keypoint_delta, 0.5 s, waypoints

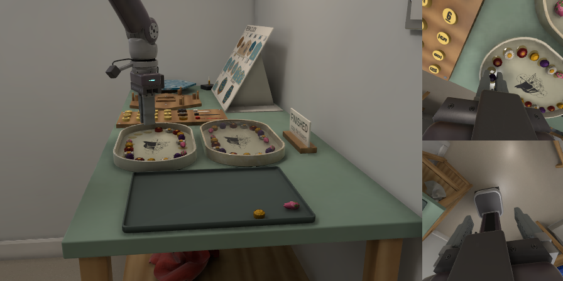R -295 69 247, 0 100 0, -45 0 -89, 94. L -167 259 1074, 1 100 1, 48 0 -88, 15. Base. Camera 304, 0 28 96, 100 1 0

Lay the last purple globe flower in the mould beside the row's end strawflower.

R500500500500500500500500500 L500522501497500504501501496 B500500500
